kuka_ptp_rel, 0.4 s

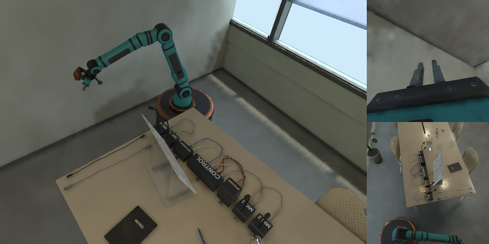R joints 28 15 99 -19 40 37, 765 -432 826, 30 -40 -86, 80 59 0, 22. Base. Camera 1474 980 1929, -59 -39 -71, -61 79 7

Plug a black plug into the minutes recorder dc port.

PTP_REL {A1 0.01, A2 0.16, A3 -0.10, A4 0.03, A5 0.02, A6 -0.04}
SET_base({forward 42.5, left -25.6, turn_left 5.43})
